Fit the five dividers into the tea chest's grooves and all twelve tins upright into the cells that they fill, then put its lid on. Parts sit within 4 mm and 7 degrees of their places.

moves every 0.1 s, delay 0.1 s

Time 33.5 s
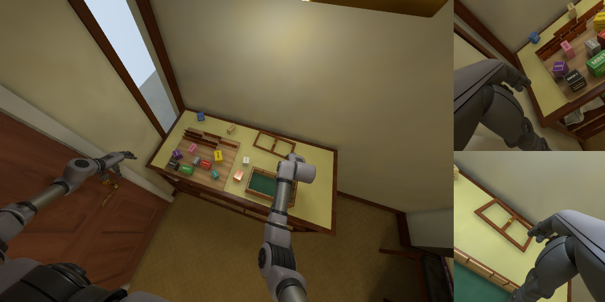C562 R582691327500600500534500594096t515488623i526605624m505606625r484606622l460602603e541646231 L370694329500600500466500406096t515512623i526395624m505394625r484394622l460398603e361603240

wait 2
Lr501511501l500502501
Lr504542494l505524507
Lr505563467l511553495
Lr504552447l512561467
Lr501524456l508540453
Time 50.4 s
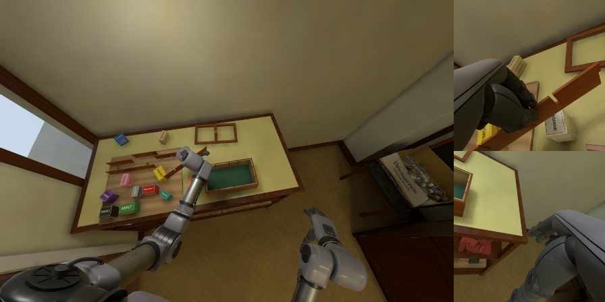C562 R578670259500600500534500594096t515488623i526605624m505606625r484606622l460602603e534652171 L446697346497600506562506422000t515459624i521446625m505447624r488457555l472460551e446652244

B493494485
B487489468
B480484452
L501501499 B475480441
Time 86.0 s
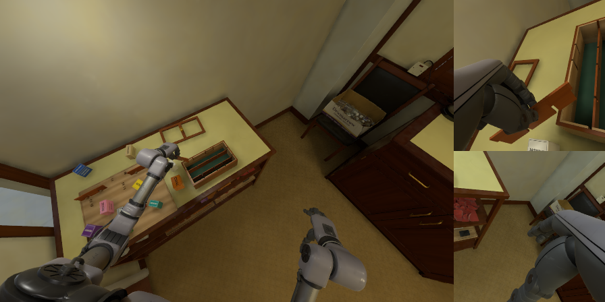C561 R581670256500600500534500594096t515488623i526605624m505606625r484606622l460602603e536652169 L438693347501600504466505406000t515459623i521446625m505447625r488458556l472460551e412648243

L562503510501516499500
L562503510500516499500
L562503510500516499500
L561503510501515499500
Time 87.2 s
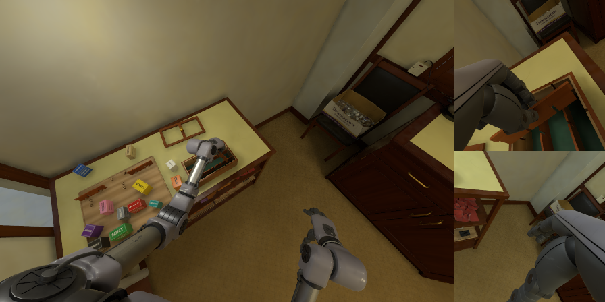C562 R581670256500600500534500594096t515488623i526605624m505606625r484606622l460602603e536652169 L491699355505600504427506432000t515459623i521446625m505447625r488458556l472460551e453646260

L500500499
hold
hold
L499502500501500500500
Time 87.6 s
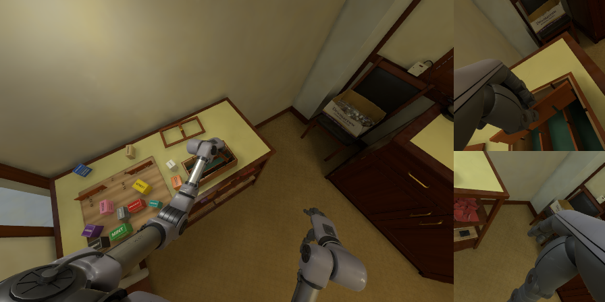C562 R581670256500600500534500594096t515488623i526605624m505606625r484606622l460602603e536652169 L491699355505600504427507432000t515459623i521446625m505447625r488457556l472459551e453646260

L499504500502501500500
L499504499
L499503500502500499500
L499505500
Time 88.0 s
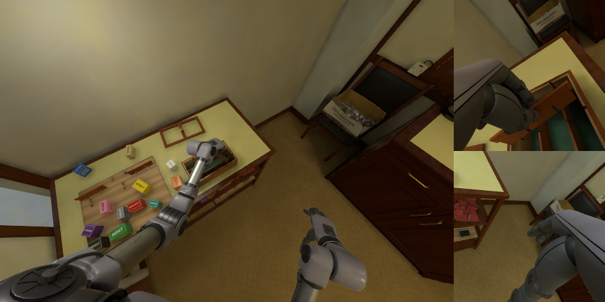C562 R581670257500600500534500594096t515488623i526605624m505606625r484606622l460602603e536652169 L491701355506600507427509432000t515459623i521446625m505447625r488457556l472459551e453647259

L500508500500501500500
L500509500500505500500
L500508500500509500500
L498507500500511500500
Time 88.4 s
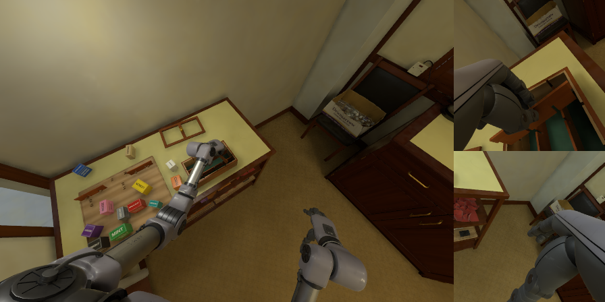C561 R581670256500600500534500594096t515488623i526605624m505606625r484606622l460602603e536652169 L491704355506600507422509437000t515459623i521446625m505447625r488457556l472459551e452646261

L499506500500512500500
L500505500500511500500
L499505500500509500500
L499503500500505500500
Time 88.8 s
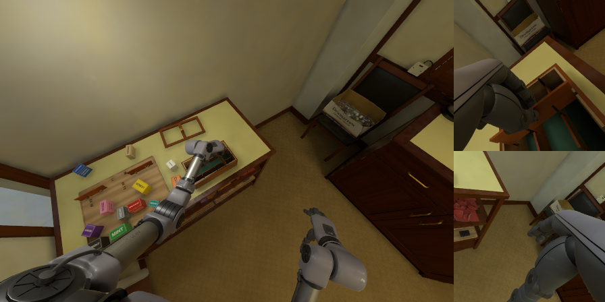C561 R581670257500600500534500594096t515488623i526605624m505606625r484606622l460602603e536652169 L490707355507600506414509451000t515459623i521446625m505447625r488457556l472459551e450644265

L500502500t506466481
hold
hold
hold
L500500499500501500500
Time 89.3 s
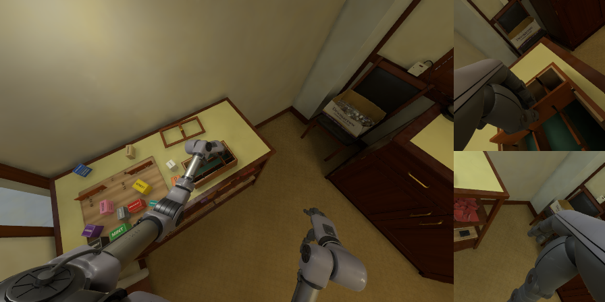C561 R581670256500600500534500594096t515488623i526605624m505606625r484606622l460602603e536652169 L490707355507600506413509452000t515459623i521446625m505447625r488457556l472459551e450644266

L500500499500502499500
L499502500
L499503500
L500503500
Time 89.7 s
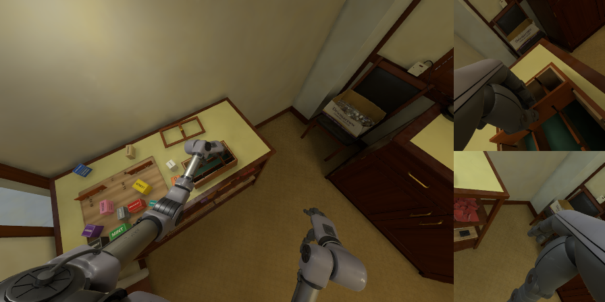C561 R581670257500600500534500594096t515488623i526605624m505606625r484606622l460602603e536652169 L490708355508600506412510454000t515459623i521446625m505447625r488457556l472459551e449644266

L500503500
L500502500
L500502500
hold
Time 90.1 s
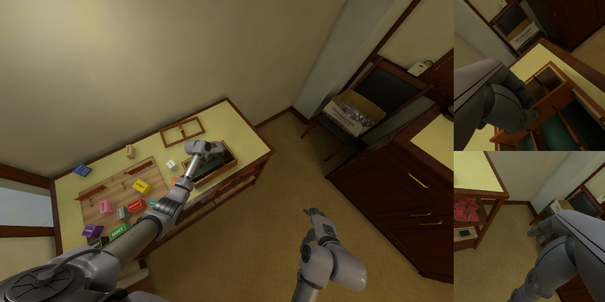C561 R581670256500600500534500594096t515488623i526605624m505606625r484606622l460602603e536652169 L490709355508600505412510453000t515459623i521446625m505447625r488457556l472459551e449643267

L499500499
L499500499
hold
L501501500
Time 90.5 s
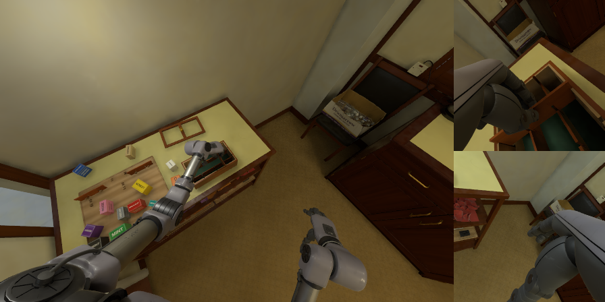C561 R581670257500600500534500594096t515488623i526605624m505606625r484606622l460602603e536652169 L490709354508600506412510453000t515459623i521446625m505447625r488457556l472459551e449644266

L502501501
hold
hold
L500500500
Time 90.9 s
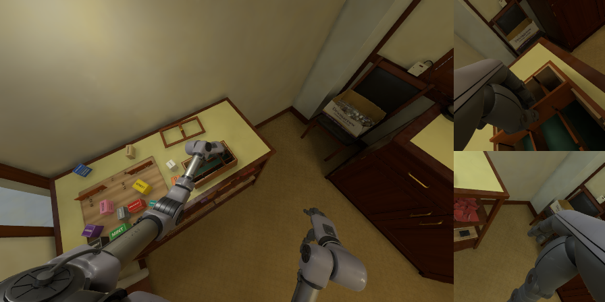C562 R581670256500600500534500594096t515488623i526605624m505606625r484606622l460602603e536652169 L491709355508600505412510453000t515459623i521446625m505447625r488457556l472459551e450643267

L499501500
hold
L499502500
L500502500t505466481
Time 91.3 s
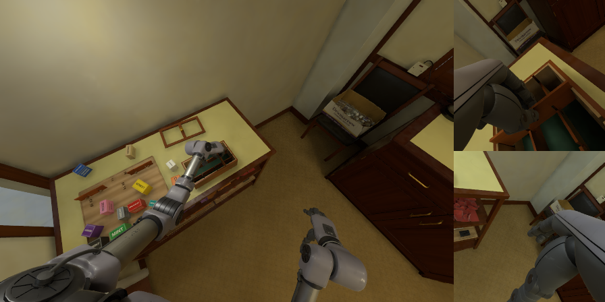C561 R581670256500600500534500594096t515488623i526605624m505606625r484606622l460602603e536652169 L490710355508600506412510453000t515459623i521446625m505447625r488457556l472459551e450643267

hold
hold
hold
L500501500
L500503500
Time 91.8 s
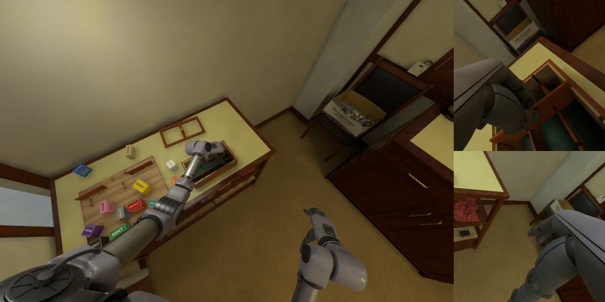C561 R581670256500600500534500594096t515488623i526605624m505606625r484606622l460602603e536652169 L490710355508600506412510453000t515459623i521446625m505447625r488457556l472459551e450643267

L500505500
L500505500
L500505500
L500505500
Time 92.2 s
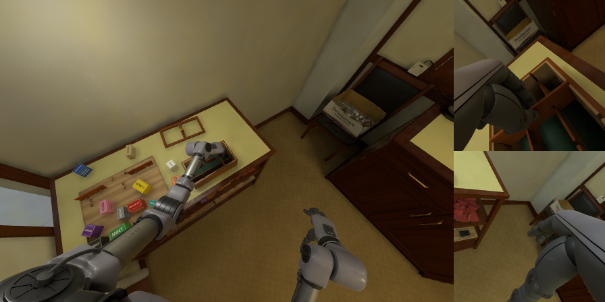C561 R581670256500600500534500594096t515488623i526605624m505606625r484606622l460602603e536652169 L490712355508600505412510453000t515459623i521446625m505447625r488457556l472459551e450643268

L500505500
L500504500
L500503500
L500503500
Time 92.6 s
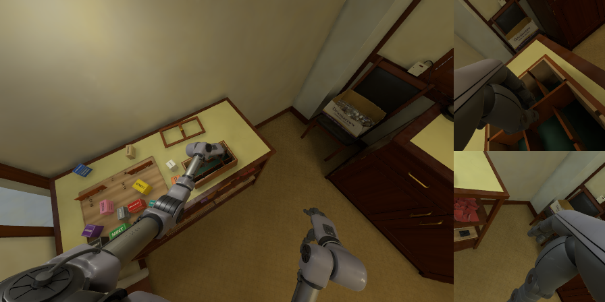C561 R581670256500600500534500594096t515488623i526605624m505606625r484606622l460602603e536652169 L490714355508600505412510453000t515459623i521446625m505447625r488457556l472459551e450642268

hold
hold
hold
hold
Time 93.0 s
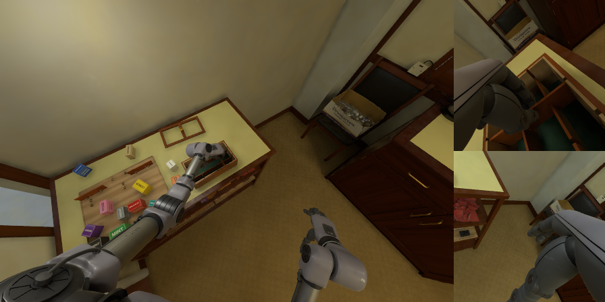C561 R581670256500600500534500594096t515488623i526605624m505606625r484606622l460602603e536652169 L490715355508600506412510453000t515459623i521446625m505447625r488457556l472459551e450642269

L500503500
L500507500
L500509500
L500510500
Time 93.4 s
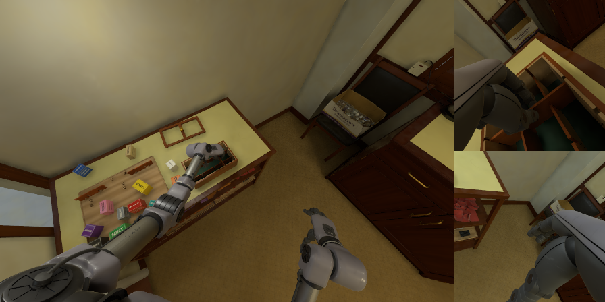C562 R581670256500600500534500594096t515488623i526605624m505606625r484606622l460602603e536652169 L490716355508600505412510454000t515459623i521446625m505447625r488457556l472459551e451642269

L500508500
L500505500t503474488i499517492m500515491
Lt501491497i500506498m500505497
Lt500501500i500499500m500499500
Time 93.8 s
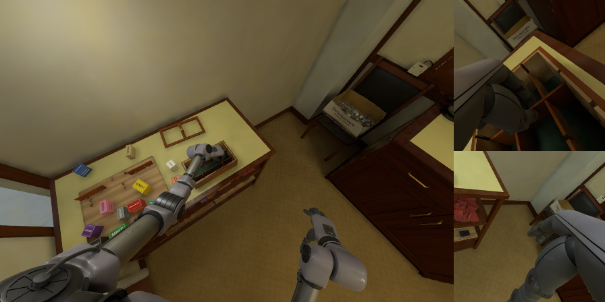C561 R581670256500600500534500594096t515488623i526605624m505606625r484606622l460602603e536652169 L490720355508600506412510453000t515460623i521446625m505447625r488457556l472459551e451641271

hold
L500500500i500499500m500499500
Lt500500499
Lt500502500i500497500m500497500
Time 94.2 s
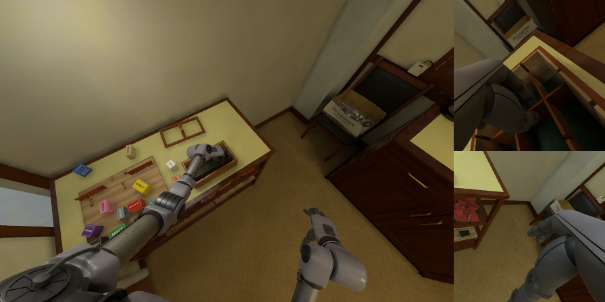C561 R581670256500600500534500594096t515488623i526605624m505606625r484606622l460602603e536652169 L490720355508600506412510453002t515462624i521444625m505445625r488457556l472459551e451641271

Lt500503499i500497499
Lt500502500
Li500499500r500501503l500501503
Lt500501501m500499500r500501505l500501504
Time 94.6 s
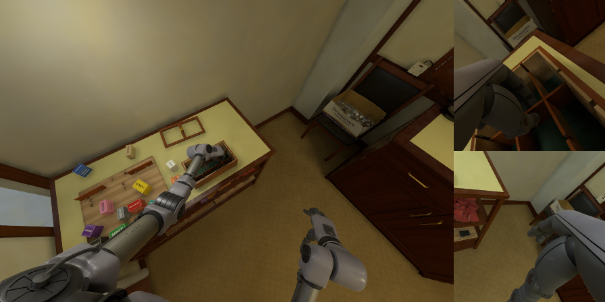C561 R581670257500600500534500594096t515488623i526605624m505606625r484606622l460602603e536652169 L490720355508600506412510453007t515464623i521442625m505443625r488457556l472459551e451641271

Lm500499500r500501505l500501504
Lr500501505l500501504
L500498500r500501505l500501504
L499489500r500501504l500501503
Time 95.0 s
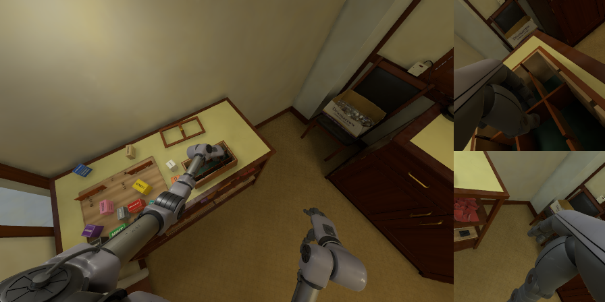C561 R581670256500600500534500594096t515488623i526605624m505606625r484606622l460602603e536652169 L490720355508600506412510453008t515465624i521441625m505442625r488459562l473461556e451641271

L497479500t500502500i500498500m500498500l500501502
L489468499499497500500
L478463497499493501500i500498500m500498500
L460470494499489501500
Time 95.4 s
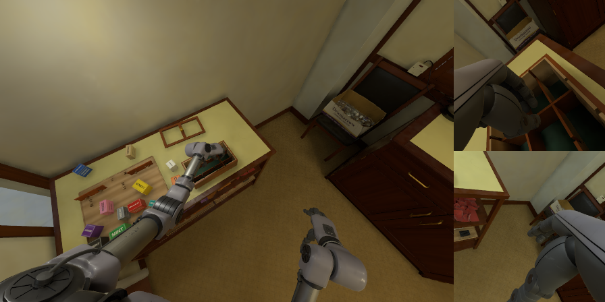C561 R581670257500600500534500594096t515488623i526605624m505606625r484606622l460602603e536652169 L487709354508600505414509451012t515467624i522440625m505440625r489460565l473462559e446645264

L447482493499485500500
L440490493499483500500
L438494492499482501500
L438497492499482501500
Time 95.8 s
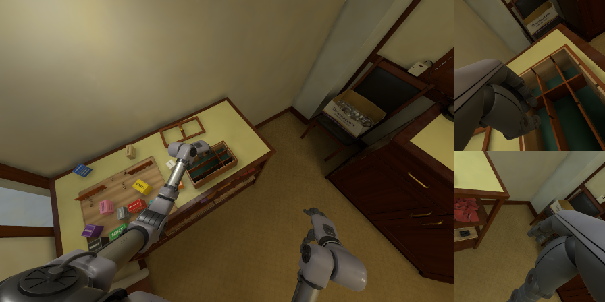C561 R581670257500600500534500594096t515488623i526605624m505606625r484606622l460602603e536652169 L468702352506600506425508435013t515467624i522439625m505439625r489460565l473462559e433649256

L438497492499482501500
L437497492499482500500
L438498492499482500500
L439498492499482501500
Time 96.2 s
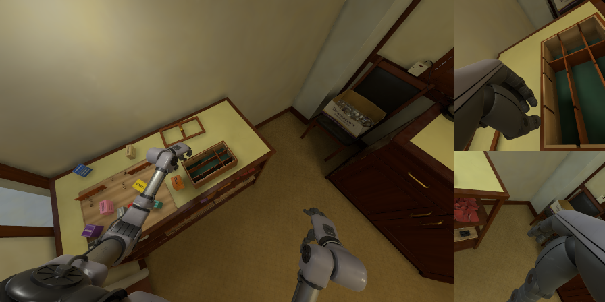C562 R581670257500600500534500594096t515488623i526605624m505606625r484606622l460602603e536652169 L437700348503600505448506415013t515467624i522439625m505439625r489460565l473462559e406646245

L438499492499482501500
L438500492499482501500
L438501492499482501500
L439501493499482500500
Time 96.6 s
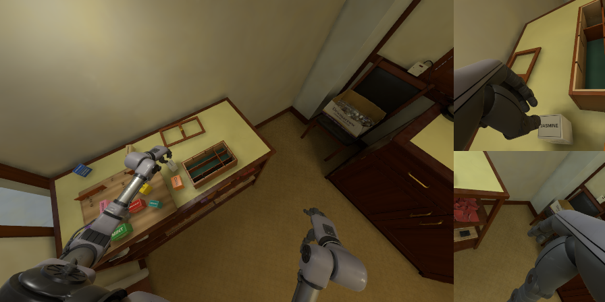C562 R581670256500600500534500594096t515488623i526605624m505606625r484606622l460602603e536652169 L410700345501600504472504404013t515467624i522439625m505439625r489460565l473462559e388636240

L437502492499482500500
L438503492499482500500
L439504492499482501500
L439504493499482501500
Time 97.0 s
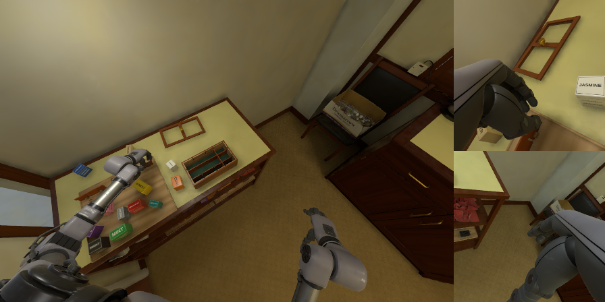C561 R581670256500600500534500594096t515488623i526605624m505606625r484606622l460602603e536652169 L383700341500600502499502400013t515467624i522439625m505439625r489460565l473462559e376626238

L439504493499482500500
L440504492499483500500
L442504492499483500500
L450504494499485501500
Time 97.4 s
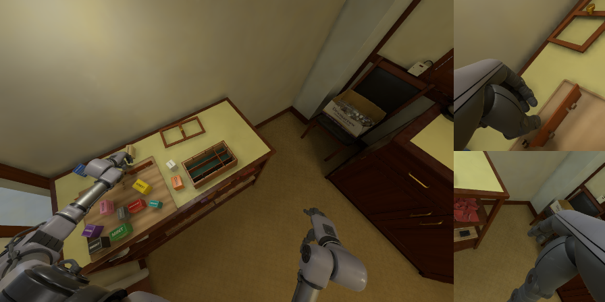C561 R581670256500600500534500594096t515488623i526605624m505606625r484606622l460602603e536652169 L356702338500600501525501403013t515467624i522439625m505439625r489460565l473462559e371620240

L461504495500488501500
L473504497500492500500
L483505498499495500500
L492503500
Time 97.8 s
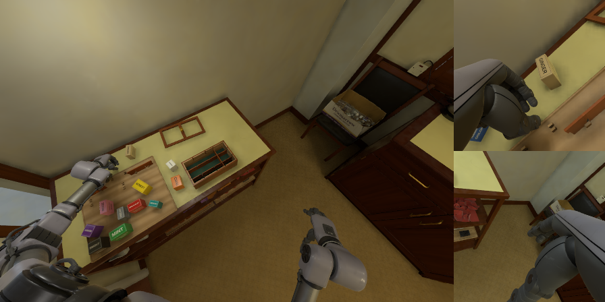C561 R581670256500600500534500594096t515488623i526605624m505606625r484606622l460602603e536652169 L342704336501600500540500408013t515467624i522439625m505439625r489460565l473462559e371620243

L498502499500499501500
hold
hold
B499501501
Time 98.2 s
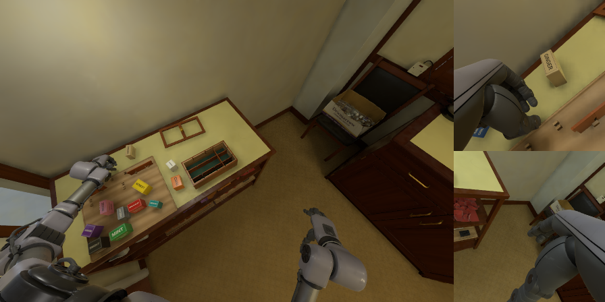C561 R581670256500600500534500594096t515488623i526605624m505606625r484606622l460602603e536652169 L340704336500600500542500409013t515467624i522439625m505439625r489460565l473462559e372620243

B493507510
B481516524
B470523538
B466526542
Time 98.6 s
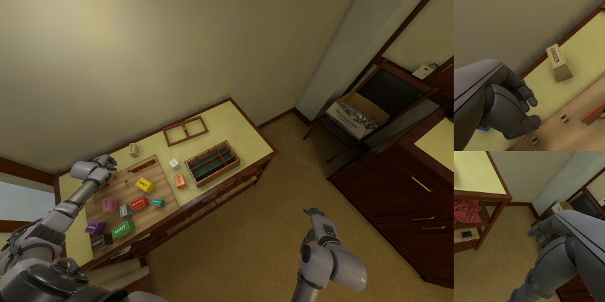C562 R576670256500600500530500595096t515488623i526605624m505606625r484606622l460602603e533653166 L331705325500600500546500411013t515467624i522439625m505439625r489460565l473462559e365622230

B471523537
B483514522
hold
hold
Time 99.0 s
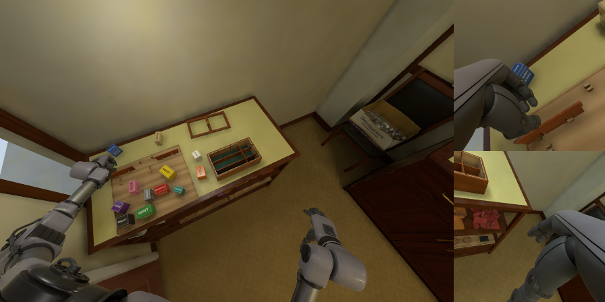C562 R580664258500600500533500594096t515488623i526605624m505606625r484606622l460602603e537646170 L338698334500600500543500410013t515467624i522439625m505439625r489460565l473462559e372615242

hold
hold
hold
hold
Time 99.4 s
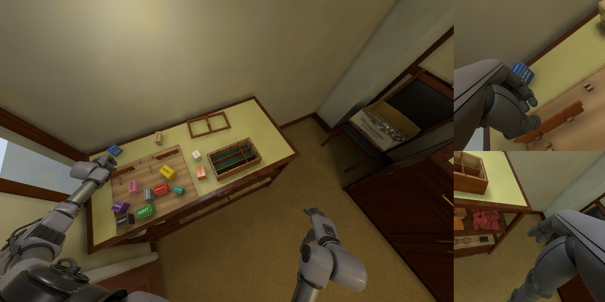C562 R582664258500600500534500594096t515488623i526605624m505606625r484606622l460602603e538646170 L340699336500600500542500409013t515467624i522439625m505439625r489460565l473462559e373615244

L500504500
L499509499
L500515499
L500519499
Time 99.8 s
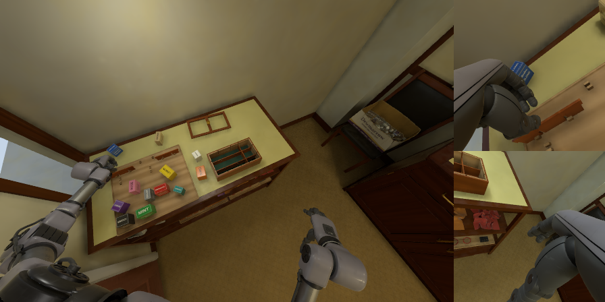C562 R582664258500600500534500594096t515488623i526605624m505606625r484606622l460602603e538646170 L340701336500600500542500409013t515467624i522439625m505439625r489460565l473462559e376618245

L500521500
L500521500t500499500i500501500m500501500
L500517501t500496500i500504500m500505500
L500514500
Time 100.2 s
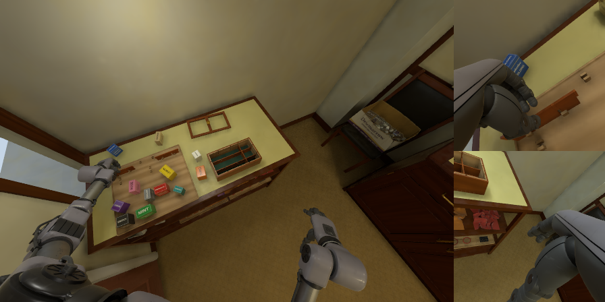C562 R582664258500600500534500594096t515488623i526605624m505606625r484606622l460602603e538646170 L340709336500600500542500409012t515467624i522439625m505439625r489460565l473462559e382622249

L500510500t500496500i500505500m500505500
L500505500t500497500i500505500m500505500
Lt500497500i500505500m500505500
Lt501500500m500501500
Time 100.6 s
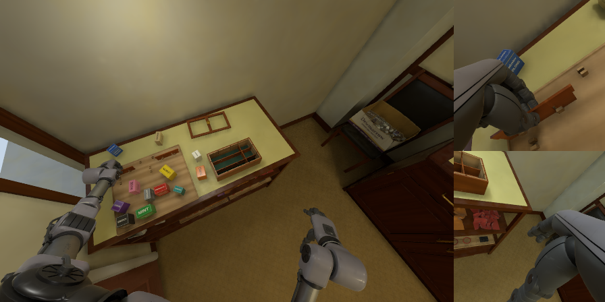C562 R582664258500600500534500594096t515488623i526605624m505606625r484606622l460602603e538646170 L340713336500600500542500409002t515463624i521445625m505446626r489460565l473462559e386624253

L500501499t502486495i500506497m500506496r500500499l500500499
Lt504471486i499513494m500512492r500500497l500500497
Lt506461477i499518490m500518488
Lt506463479r500500497
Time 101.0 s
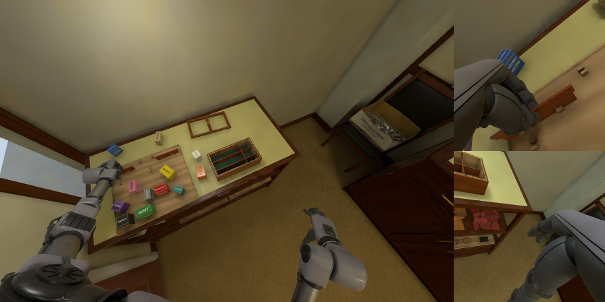C562 R582664258500600500534500594096t515488623i526605624m505606625r484606622l460602603e538646170 L340714336500600500542500409000t515461624i521447625m505447625r489460564l473462558e386624253

L500498500i498519490m500518489r500500497l500500498
L499489500l500500498
L499478500r500500497l500500498
L501464500r500499497l500499498
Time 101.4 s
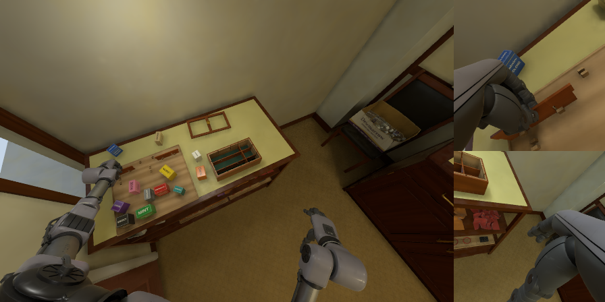C562 R582664258500600500534500594096t515488623i526605624m505606625r484606622l460602603e538646170 L340710336500600500542500409000t515460623i521447625m505447624r489460560l473462555e382622249

L508456500500502500500
L524456502500506500500r500499498l500499498
L541463504501510499500
L555477504501514499500r500499498l500499498
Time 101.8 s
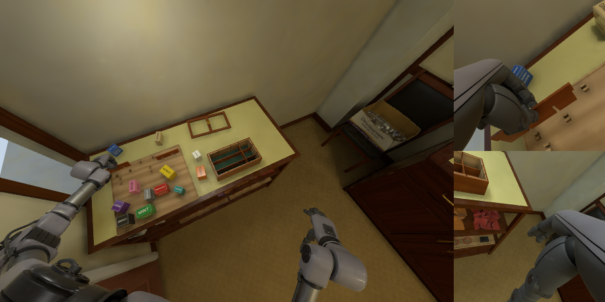C562 R582664258500600500534500594096t515488623i526605624m505606625r484606622l460602603e538646170 L347693336499600500537501407000t515460623i521447625m505447624r488458557l473461553e368608240

L563488504500516499500
L563495504500516499500
L563496505501516499500
L564496506501516499500
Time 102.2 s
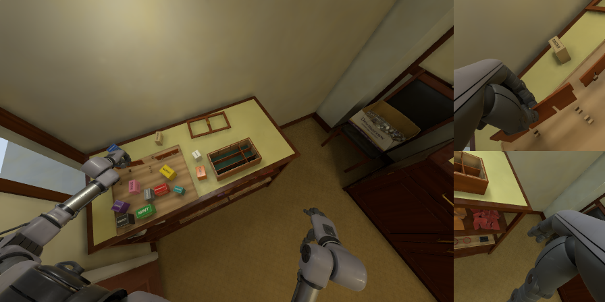C562 R582664258500600500534500594096t515488623i526605624m505606625r484606622l460602603e538646170 L369688338499600501518501402000t515460623i521447625m505447624r488458556l472460551e368609238

L565497506501517499500
L562497505500516500500
L562498504500516500500
L564499505501516499500
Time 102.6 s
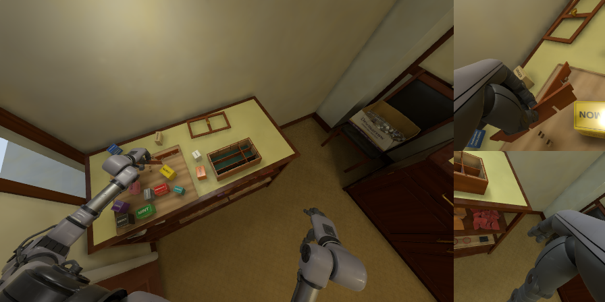C562 R582664258500600500534500594096t515488623i526605624m505606625r484606622l460602603e537646171 L397687340499600502494502400000t515460623i521447625m505447624r488458556l472460551e378621237

L563499505501516499500
L562499505501516499500
L563500505500516499500
L563501505500516500500
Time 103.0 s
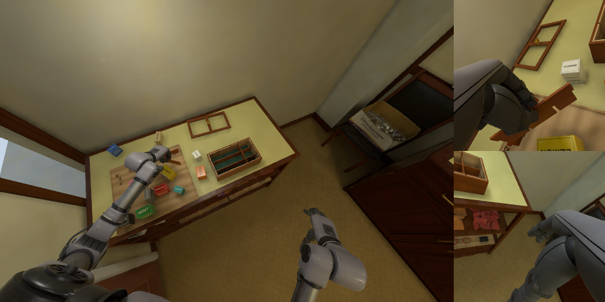C562 R582664258500600500534500594096t515488623i526605624m505606625r484606622l460602603e537646171 L427686342501600504468504405000t515460623i521447625m505447624r488458556l472460551e402639240

L563502505501516500500
L562503505501516499500
L562503505500516499500
L563503505500517499500
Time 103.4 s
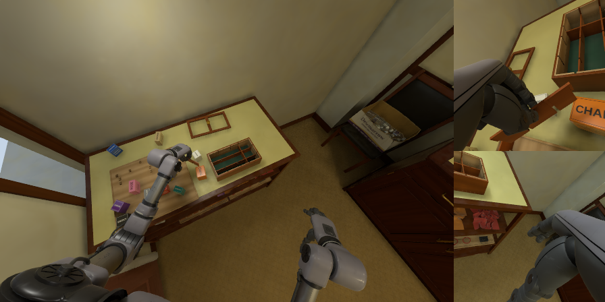C562 R582664258500600500534500594096t515488623i526605624m505606625r484606622l460602603e537646171 L455687344502600504446505416000t515460623i521447625m505447624r488458556l472460551e427645245

L562504505501516499500
L560504505501515499500
L559504505501515500500
L550505504500513500500
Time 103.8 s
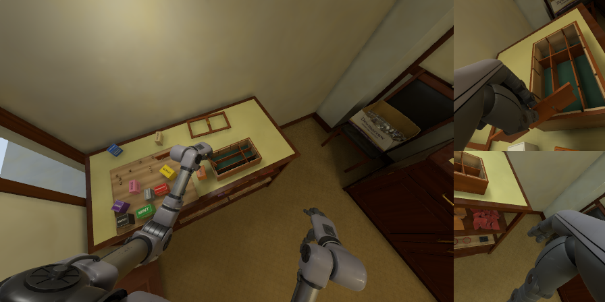C562 R582664258500600500534500594096t515488623i526605624m505606625r484606622l460602603e537646171 L479689346504600505430506429000t515460623i521447625m505447624r488458556l472460551e443645250

L539506503500510499500
L525508502500506499500
L514509501501503500500
L506506500500502500500
